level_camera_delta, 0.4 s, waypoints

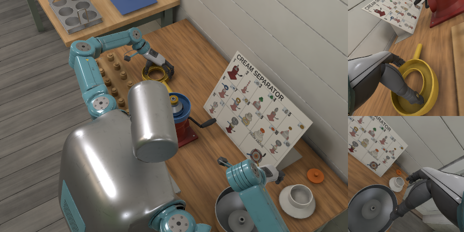R 250 1070 542, 0 100 0, 86 0 50, 96, tips 15 -12 123, 21 106 124, 4 106 125. L -81 1317 1247, 8 100 -2, -96 9 27, 96, tips 19 14 122, 22 -102 125, 3 -100 125. Base. Camera 1333, -1 80 61, 100 1 0

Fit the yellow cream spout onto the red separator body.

R500500500t500500500i500500500 L500495499500500500489t499481503i500516503m501516500
